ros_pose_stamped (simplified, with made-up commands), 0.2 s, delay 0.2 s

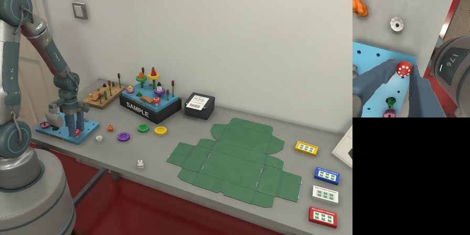R 335 29 50, -12 0 -99, -99 -3 12, 33. Base. Camera -438 -874 901, 73 37 -57, 45 -89 -1
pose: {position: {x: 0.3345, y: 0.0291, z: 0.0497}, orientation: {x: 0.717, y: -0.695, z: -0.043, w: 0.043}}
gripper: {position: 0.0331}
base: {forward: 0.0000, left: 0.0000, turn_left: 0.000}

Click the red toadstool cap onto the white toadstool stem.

pose: {position: {x: 0.3336, y: 0.0292, z: 0.0500}, orientation: {x: 0.717, y: -0.695, z: -0.044, w: 0.043}}
gripper: {position: 0.0432}
base: {forward: -0.0001, left: 0.0002, turn_left: 0.000}
